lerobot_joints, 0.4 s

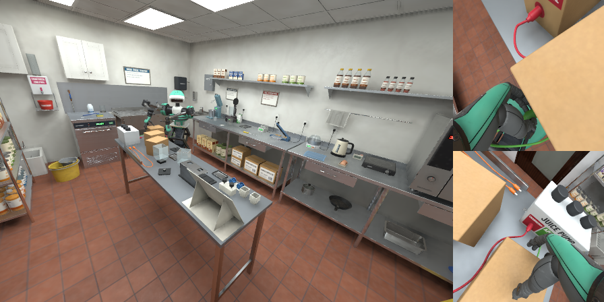R joints 122 38 -116 90 -87 79 -95, 549 -175 1038, -26 20 -94, 76 -56 -33, 91, tips 15 -6 125, 24 100 126, 6 99 125, -10 40 66, -21 39 60. L joints 111 19 -115 109 93 -64 145, 388 -55 921, -24 -55 -80, -48 -65 59, 16, tips 15 -30 124, 23 -60 125, 5 -61 126, -11 -43 56, -22 -42 51. Torso joints 275. Base. Camera 2564 1046 1679, -92 -8 -38, -12 99 9
{"right_j1.pos": 121.9, "right_j2.pos": 38.2, "right_j3.pos": -116.0, "right_j4.pos": 89.9, "right_j5.pos": -87.1, "right_j6.pos": 79.3, "right_j7.pos": -95.4, "right_grip.pos": 94, "right_thumb_x.pos": 14.6, "right_thumb_y.pos": -6.2, "right_thumb_z.pos": 124.6, "right_index_x.pos": 24.0, "right_index_y.pos": 99.6, "right_index_z.pos": 125.7, "right_middle_x.pos": 6.3, "right_middle_y.pos": 99.2, "right_middle_z.pos": 125.4, "right_ring_x.pos": -9.9, "right_ring_y.pos": 40.4, "right_ring_z.pos": 66.2, "right_little_x.pos": -21.0, "right_little_y.pos": 38.9, "right_little_z.pos": 59.5, "left_j1.pos": 111.2, "left_j2.pos": 19.2, "left_j3.pos": -115.0, "left_j4.pos": 108.7, "left_j5.pos": 93.1, "left_j6.pos": -63.9, "left_j7.pos": 145.2, "left_grip.pos": 16, "left_thumb_x.pos": 15.0, "left_thumb_y.pos": -29.6, "left_thumb_z.pos": 123.9, "left_index_x.pos": 23.2, "left_index_y.pos": -59.9, "left_index_z.pos": 125.2, "left_middle_x.pos": 5.4, "left_middle_y.pos": -60.6, "left_middle_z.pos": 125.6, "left_ring_x.pos": -10.5, "left_ring_y.pos": -43.0, "left_ring_z.pos": 56.2, "left_little_x.pos": -22.0, "left_little_y.pos": -41.9, "left_little_z.pos": 50.6, "t1.pos": 274.7, "forward.pos": 0.0, "left.pos": 0.0, "turn_left.pos": 0.0}

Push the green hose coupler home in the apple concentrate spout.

{"right_j1.pos": 121.8, "right_j2.pos": 38.2, "right_j3.pos": -116.0, "right_j4.pos": 89.9, "right_j5.pos": -87.1, "right_j6.pos": 79.3, "right_j7.pos": -95.4, "right_grip.pos": 94, "right_thumb_x.pos": 14.7, "right_thumb_y.pos": -5.4, "right_thumb_z.pos": 124.6, "right_index_x.pos": 23.9, "right_index_y.pos": 98.8, "right_index_z.pos": 125.7, "right_middle_x.pos": 6.2, "right_middle_y.pos": 98.5, "right_middle_z.pos": 125.3, "right_ring_x.pos": -9.9, "right_ring_y.pos": 40.5, "right_ring_z.pos": 66.4, "right_little_x.pos": -21.3, "right_little_y.pos": 39.5, "right_little_z.pos": 58.9, "left_j1.pos": 110.6, "left_j2.pos": 18.0, "left_j3.pos": -114.5, "left_j4.pos": 106.4, "left_j5.pos": 93.6, "left_j6.pos": -64.2, "left_j7.pos": 144.1, "left_grip.pos": 1, "left_thumb_x.pos": 17.1, "left_thumb_y.pos": -56.6, "left_thumb_z.pos": 113.3, "left_index_x.pos": 21.6, "left_index_y.pos": -45.9, "left_index_z.pos": 120.3, "left_middle_x.pos": 5.3, "left_middle_y.pos": -47.2, "left_middle_z.pos": 119.2, "left_ring_x.pos": -10.7, "left_ring_y.pos": -43.2, "left_ring_z.pos": 56.1, "left_little_x.pos": -21.6, "left_little_y.pos": -41.9, "left_little_z.pos": 50.6, "t1.pos": 274.7, "forward.pos": 0.1, "left.pos": 0.1, "turn_left.pos": 0.0}
